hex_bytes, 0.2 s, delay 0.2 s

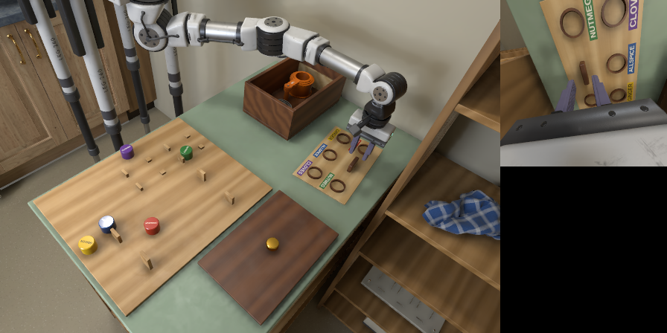R 364 695 673, 0 100 0, -79 0 61, 31. Base. Camera 770, 5 76 65, 100 -7 0

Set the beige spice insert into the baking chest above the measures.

8048148AA7FF8017F2B83800800800
